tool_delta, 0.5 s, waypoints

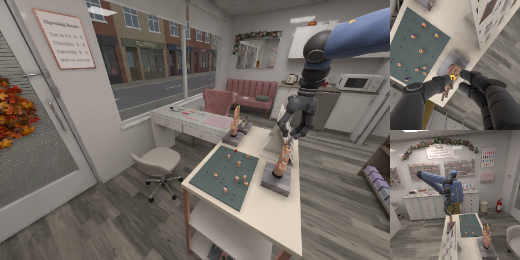R 442 300 525, 0 100 0, 100 0 -7, 17, tips 0 -20 177, 15 19 178, -15 19 178. Camera 1412, 0 47 88, 100 1 0

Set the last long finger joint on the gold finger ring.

R519437497500500513503t500498500i500501500m500501500
